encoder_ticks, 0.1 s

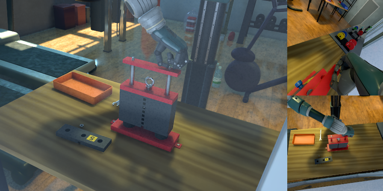R joints 89 33 -107 94 -58 50 117, 480 17 1077, 1 0 -100, -29 96 0, 1, tips 18 35 106, 19 59 108, 6 43 71, -10 40 63, -21 39 57. Torso joints 881. Base. Camera 1184 240 1395, -80 -35 -49, -44 90 7
3063,2423,826,3114,1388,2614,3380,1,18,35,106,19,59,108,6,43,71,-10,40,63,-21,39,57,881,0,0,2048

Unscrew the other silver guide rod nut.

3031,2349,872,2997,1437,2824,3114,0,19,40,103,20,50,104,6,43,68,-10,40,60,-20,40,55,881,0,0,2048
